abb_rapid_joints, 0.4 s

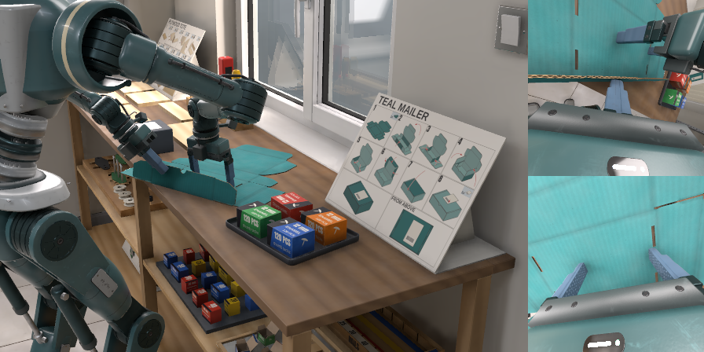R joints 59 33 -90 92 55 -72 65, 460 -131 16, 15 0 -99, -1 -100 0, 110. L joints 60 30 -105 113 21 -43 108, 367 -36 54, 35 -57 -75, -12 -82 56, 0. Torso joints 397. Base. Camera -821 -1225 669, 76 55 -36, 58 -81 -1
T_ROB_R: MoveAbsJ [59.5,32.6,-89.6,92.0,55.5,-71.9,65.3], vmax, fine, tool0;
T_ROB_R: g_MoveTo 109.8;
T_ROB_L: MoveAbsJ [59.9,30.3,-104.9,112.9,21.4,-42.6,108.2], vmax, fine, tool0;
T_ROB_L: g_MoveTo 0.0;
Set_torso [397.5];
Set_base [0.0,0.0,0.0];

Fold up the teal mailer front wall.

T_ROB_R: MoveAbsJ [58.3,31.7,-90.5,90.0,55.1,-70.8,64.7], vmax, fine, tool0;
T_ROB_R: g_MoveTo 110.0;
T_ROB_L: MoveAbsJ [73.6,26.5,-114.2,100.3,52.2,-24.7,93.8], vmax, fine, tool0;
T_ROB_L: g_MoveTo 0.5;
Set_torso [395.8];
